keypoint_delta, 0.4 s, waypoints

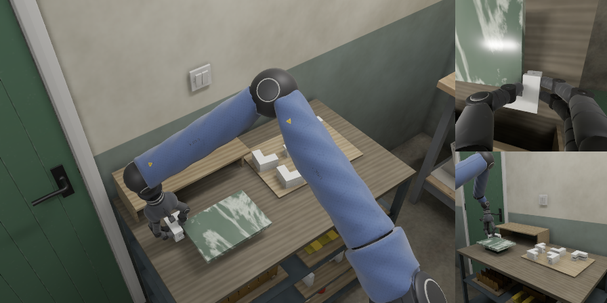R -230 1217 872, 19 98 11, -82 22 -53, 30, tips 0 -26 176, 15 26 178, -15 26 178. Base. Camera 1305, -3 71 71, 100 4 0

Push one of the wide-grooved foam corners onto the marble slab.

R510501498487503492512496508t500511497i500491498m500491498 B500500500
